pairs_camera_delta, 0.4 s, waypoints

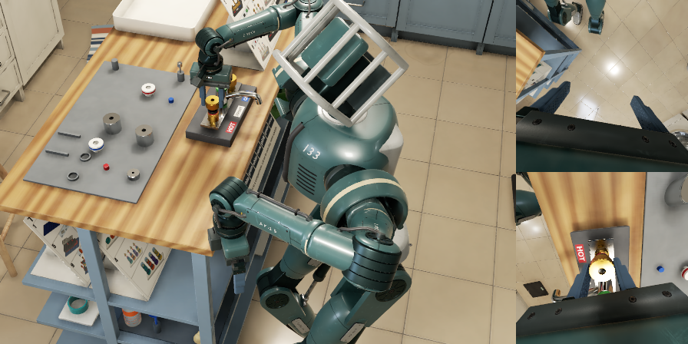R -130 -202 2129, 0 70 71, -98 -13 12, 40. L -53 193 1537, 0 70 71, 25 69 -68, 110. Base. Camera 1485, 0 -70 -71

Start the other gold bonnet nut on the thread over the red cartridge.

R: position x=+0 y=+18 z=+18 rotation rx=+0.0 ry=-0.1 rz=+0.1 grip=-10 | L: position x=+0 y=+0 z=+0 | base forward=+0 left=+0 turn_left=+0.0
